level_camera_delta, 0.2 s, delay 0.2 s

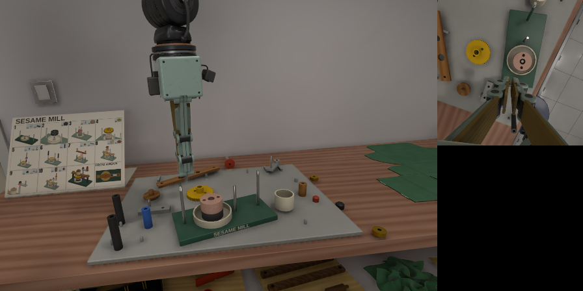R -91 208 522, -1 100 1, 32 1 -95, 5. Base. Camera 372, -2 30 95, 100 6 0

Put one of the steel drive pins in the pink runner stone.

R544521485499500498495 B500500500
